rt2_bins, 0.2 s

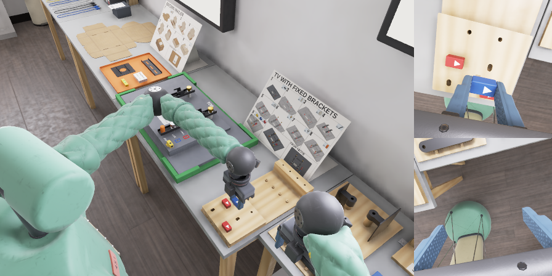R 519 -296 289, 0 0 -100, 0 -100 0, 110. L 590 16 106, 1 0 -100, 0 -100 0, 33. Camera 161 -462 1019, 39 61 -69, 84 -54 0

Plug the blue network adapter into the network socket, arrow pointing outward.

0 128 128 128 128 128 128 0 128 163 137 128 128 128 202
